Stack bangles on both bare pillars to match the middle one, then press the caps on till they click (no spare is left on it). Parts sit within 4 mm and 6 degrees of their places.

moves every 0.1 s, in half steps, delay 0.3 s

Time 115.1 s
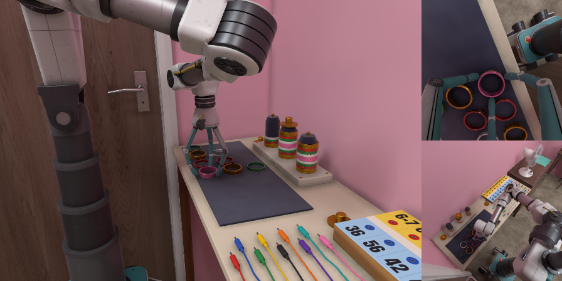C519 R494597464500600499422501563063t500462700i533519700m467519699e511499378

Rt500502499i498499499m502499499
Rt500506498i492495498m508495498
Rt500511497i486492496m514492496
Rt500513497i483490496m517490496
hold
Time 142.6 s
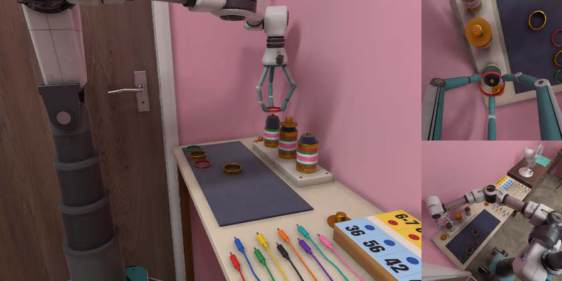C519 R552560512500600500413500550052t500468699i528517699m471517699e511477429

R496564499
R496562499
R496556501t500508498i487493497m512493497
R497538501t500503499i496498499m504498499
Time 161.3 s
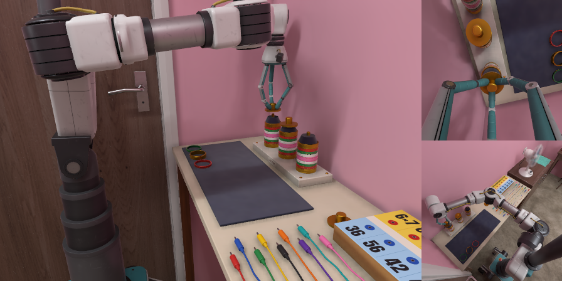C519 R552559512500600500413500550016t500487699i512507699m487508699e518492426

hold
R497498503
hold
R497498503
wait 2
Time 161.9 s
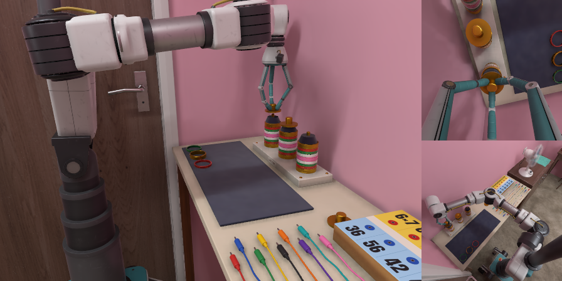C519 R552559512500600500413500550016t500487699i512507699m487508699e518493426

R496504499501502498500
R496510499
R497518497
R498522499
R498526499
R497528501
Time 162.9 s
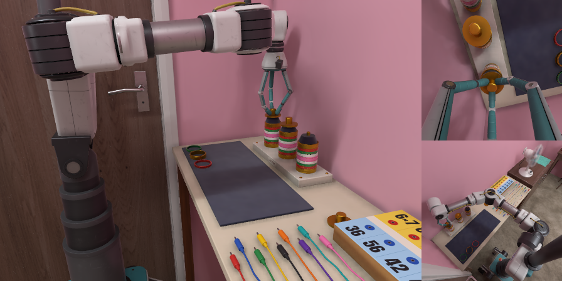C519 R552564511500600500414500550015t500487699i512507699m487508699e519495425

hold
hold
hold
R497520501
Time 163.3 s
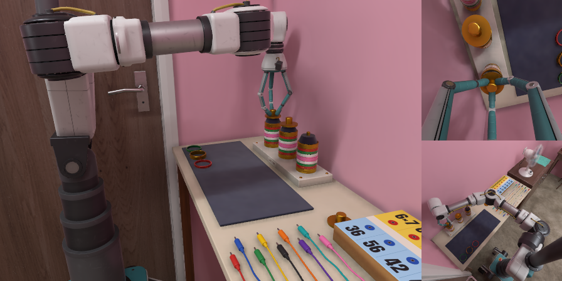C519 R552564511501600501414501550015t500487698i512507698m487508698e519496425

R497512501
R497502501
R497494501
R497492501
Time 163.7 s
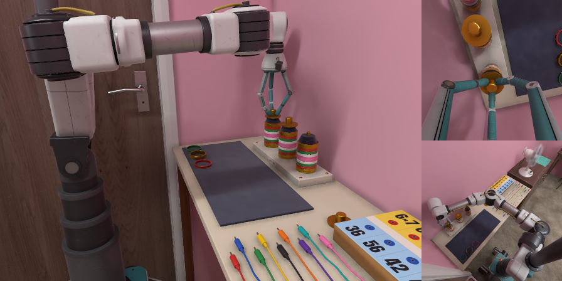C519 R552565511501600501414500550015t500487698i512507698m487508698e519496425

hold
hold
hold
Rt500508498i490494497m510494497
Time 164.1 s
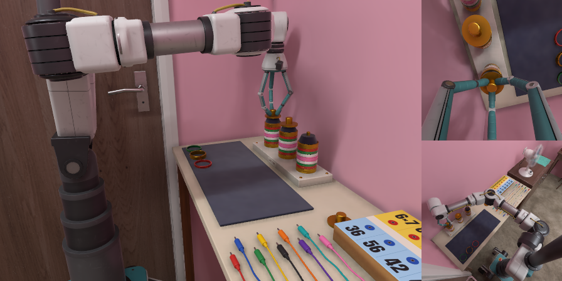C519 R552564511500600500414500550015t500487698i512507698m487508698e519496425

R497496503t500499500i500499500m501500500
Ri501500500m499500500
Rt500499499i501501499m499500499
Rt500499499i501501499m498501499
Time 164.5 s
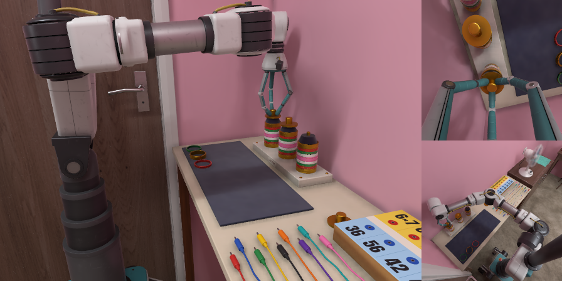C519 R552564511500600500414500550017t500486699i513508699m487508699e519496425

Rt500498500i501501500m498501500
Rt500493501i504503501m496502501
Ri504503501
Ri504502500m497501500
R497484497m498501500e499486502
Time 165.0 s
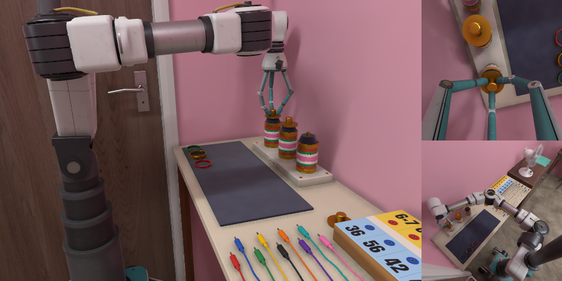C519 R552564511500600500414500550022t500483698i515509699m484510698e519496425

R498458495500496500500i501500500
R501436473500494500500t500501500i497498500m503498500
R505430438500492500500t500507498i490494497m510494497
R512446402t500502500i498499500m502499500
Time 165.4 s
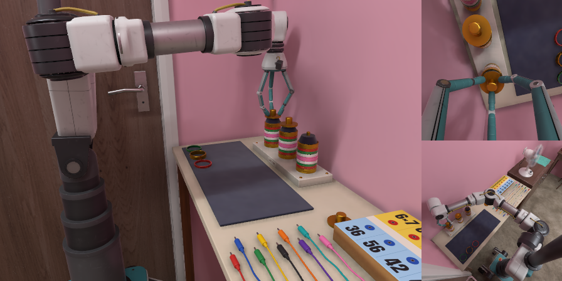C519 R552564511500600500414500550033t500477699i520512699m480511699e519495425

R517472376500494500500t500498501i503502501m497502501e520488382
R518496364498492499500
R519510360497492501500
R517518359497492501500
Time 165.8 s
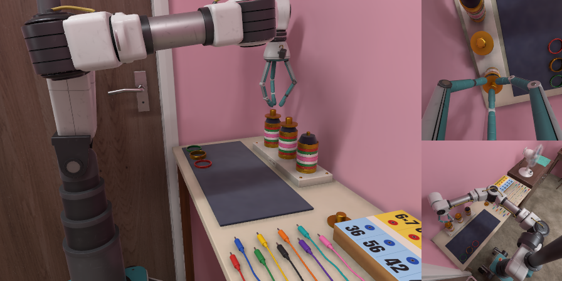C519 R553554504501600500412500547020t500482698i514508698m487508698e520490417

R517520359499492502500
R517520359e490516375
R517520359500494500500e483514377
R519522360498492499500e477516381
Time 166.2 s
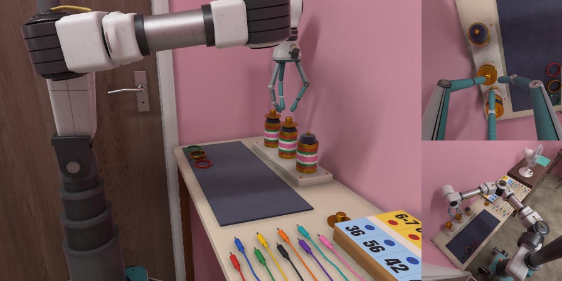C519 R556555482501600500410501544030t500478699i519511699m482511699e522491396

R519522360498492499500e471516385
R519522360497492501500e466514390
R517520359499492502500
R517518359
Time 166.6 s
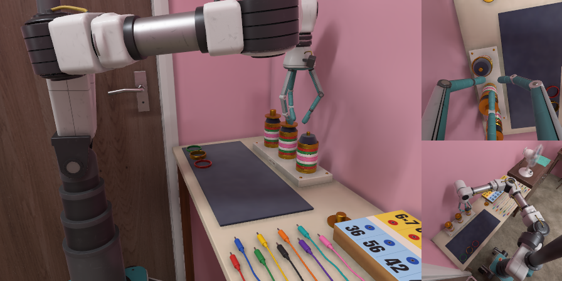C519 R560558459501600500408501540030t500478699i519511699m482511699e520493376

R519520360500494500500
R519520360498494499500
R519520360498492499500
R518528364498492499500e450514420
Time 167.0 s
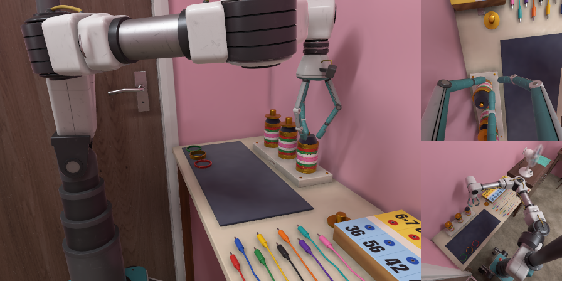C519 R563562436500600500407500536030t500478699i519511699m482511699e514496358

R516544369500492500500e450516427
R514570386500492500500
R512594409498492499500
R505604438498492499500
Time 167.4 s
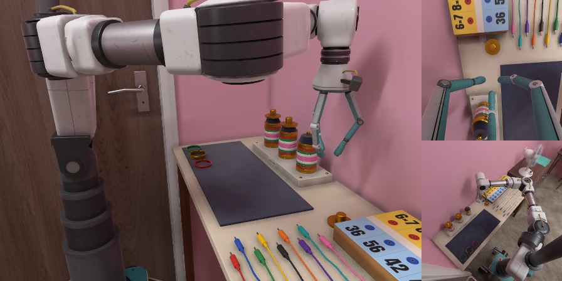C519 R566566414500600500405500533030t500478699i519511699m482511699e506498344

R502596465498494499500
R499570485500494500500
R498540495
R498516499
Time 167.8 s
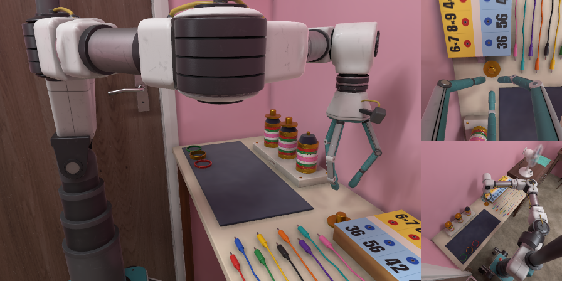C519 R569579398500600500404500528030t500478699i519511699m482511699e500503336

hold
hold
hold
R497516501
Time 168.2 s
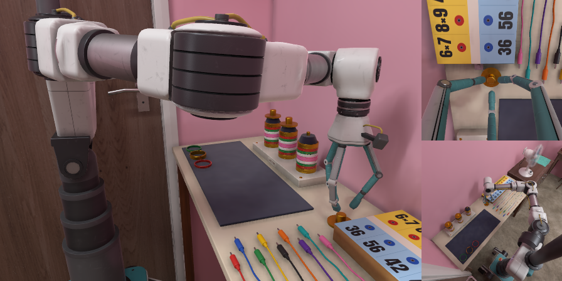C519 R569588396500600500403500526030t500478699i519511699m482511699e500506335

R497534503
R497548503
R497546501
R497532501
R497516501499500497500
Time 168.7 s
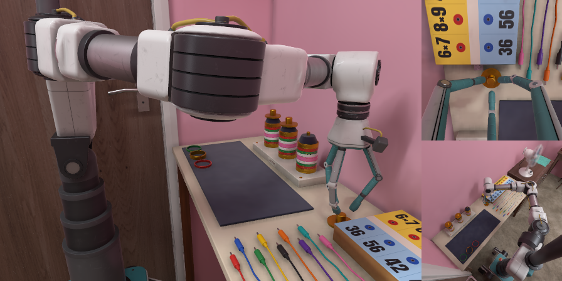C519 R569591396500600500403500526030t500478699i519511699m482511699e500507335

R497504501e500496500
Rt500503500i498499500m502499500
Rt500505500i496498500m504498500
Rt500505500i496497500m504498500
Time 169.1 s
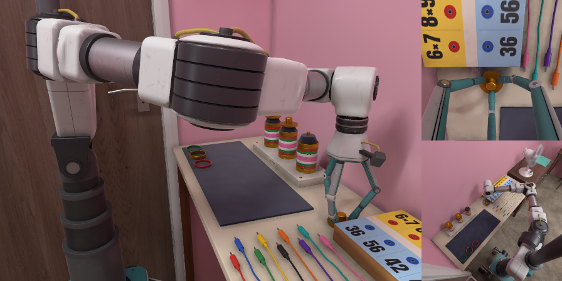C519 R569597396500600500403500526030t500478699i519511699m482511699e500510336

Rt500505500i496497500m504498500
Rt500504500i496498500m504498500
Rt500504498i495497498m504497498
Rt500509496i488493495m512492495
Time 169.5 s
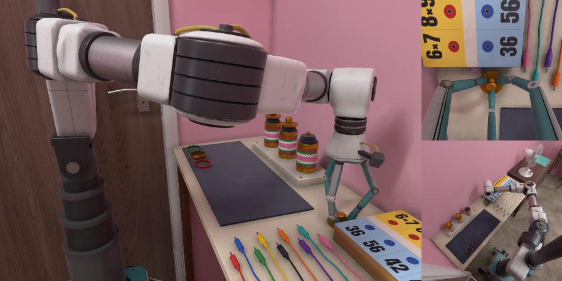C519 R569597396501600500403501526021t500483700i515508699m485509699e500509336

Rt500515494i481489491m519488491
Rt500515495i481489492m520488492
Rm519489492
hold
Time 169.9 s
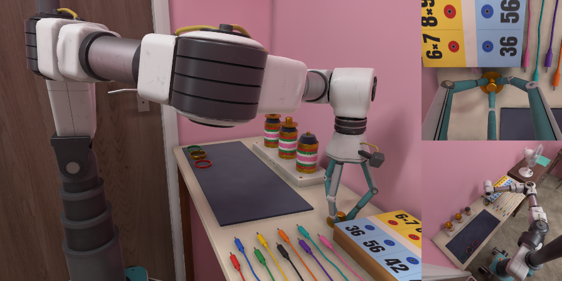C519 R569597396501600500403501526017t500485699i513507699m487508699e500509336

hold
R497470508500512500500
R496444518500522500500
R497416544500530500500
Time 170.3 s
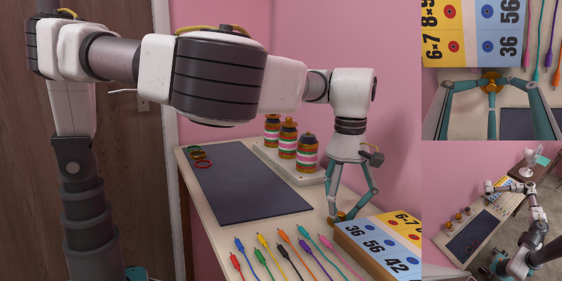C519 R569597396501600500403501526016t500486698i512507699m488508698e500509336

R494404568500534500500
R496402594500536500500
R494408611500536500500
R493414619500536500500e548468568
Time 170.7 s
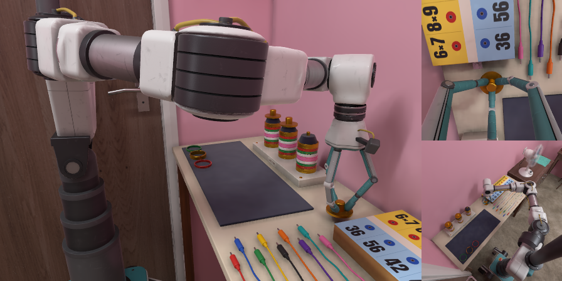C519 R569589399501600500407501537016t500486698i512507699m488508698e501507336

R492418621500534500500
R492418621500534500500
R492418623500536500500
R492420623500536500500
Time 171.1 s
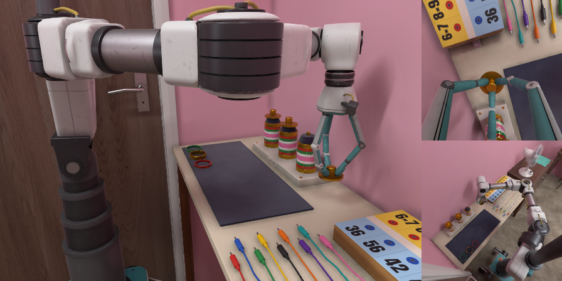C519 R568575416501600500416501554016t500486698i512507699m488508698e507503345

R492422623500536500500e538464595
R492432627502534501500e534462600
R494448623500534500500e530472600
R494484600500536500500e522490580
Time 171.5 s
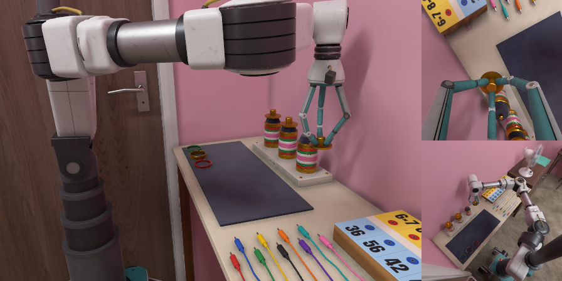C519 R567563435500600499428501570016t500486698i512507699m488508698e514497358

R494516568500534500500
R496524535501526498500
R497518514
hold
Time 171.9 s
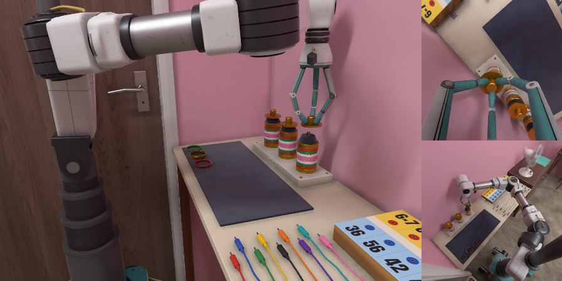C519 R567556453500600499443501582016t500486698i512507699m488508698e519492374

hold
Ri482488492m518488492
hold
R497500501
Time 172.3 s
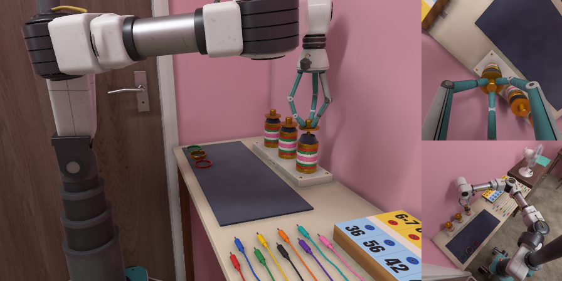C519 R567559456501600500451501587016t500486698i512507699m488508698e520494377

R496506501
R496512501
R496520501
R497524503
R497526503
R497528501
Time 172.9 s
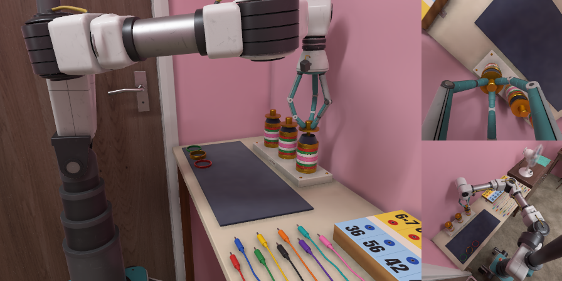C519 R567560456501600500450501587016t500486698i512507698m488507698e520494376

R497528501
R497528501
R497528501499500502500
hold
